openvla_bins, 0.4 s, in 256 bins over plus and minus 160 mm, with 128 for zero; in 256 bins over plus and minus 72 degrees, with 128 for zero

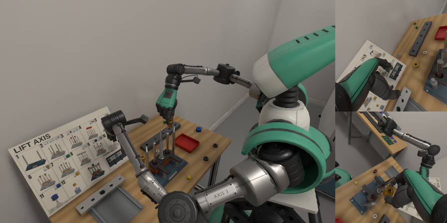R 9 39 832, 0 85 53, -37 49 -79, 16, tips 15 24 124, 15 66 125, 7 45 63, -10 43 56, -22 42 51. L -192 142 798, -1 86 52, 31 49 -81, 66, tips 16 -6 124, 24 -87 125, 7 -88 125, -10 -40 66, -22 -40 59. Base. Camera 1498, 1 -86 -51

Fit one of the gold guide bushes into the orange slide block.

120 138 129 128 128 128 3 128 128 128 128 128 128 128 128 128 128 128 128 128 128 128 128 128 128 128 128 128 175 128 128 128 128 128 128 128 128 128 128 128 128 128 128 128 128 128 128
